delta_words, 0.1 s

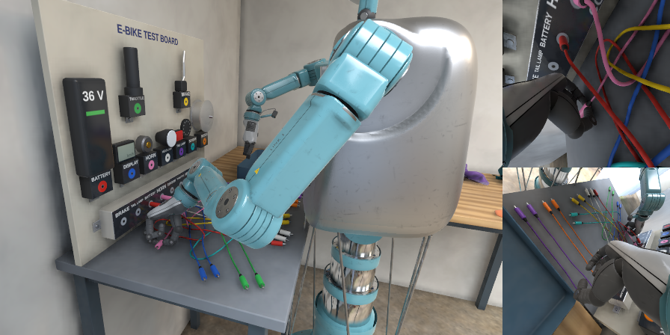R 3 298 1104, -8 94 33, -15 31 -94, 12, tips 17 28 106, 18 66 108, 6 43 74. L -218 430 647, -5 93 -37, 99 0 -13, 0, tips 18 -36 105, 19 -57 107, 6 -45 63. Base. Camera 429, 1 30 95, 100 -4 0

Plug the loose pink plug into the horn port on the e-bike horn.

R right 0 open 1t500500500i500500500m500500501 L left 1 up 3 near 1 tipaway 0 open 1t503479487i505521485m500500501 B500500500
